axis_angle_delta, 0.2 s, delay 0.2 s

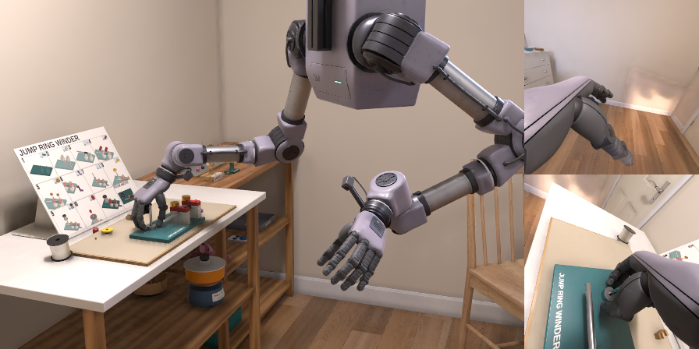R 465 -394 39, -1 -1 -100, 97 25 -1, 31, tips 15 24 124, 22 69 125, 5 70 126, -11 40 66, -27 37 59. L 243 364 164, 72 -6 -69, -24 -95 -17, 96, tips 15 12 123, 26 -105 124, 5 -106 125, -16 -106 122, -40 -102 103. Base. Camera 700 1389 619, -30 -92 -24, -95 31 -2

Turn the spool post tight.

right position: -0.1 -0.1 0.3; rotation: 0.01 0.01 1.00 50.3; gripper: 3.1; thumb: 0.0 0.0 0.0; index: 0.0 0.0 0.0; middle: 0.0 0.0 0.0; ring: 0.0 0.0 0.0; little: 0.0 0.0 -0.1
left position: 0.0 0.0 0.0; rotation: 0.71 -0.12 0.70 0.1
base: 0.0 0.0 0.0
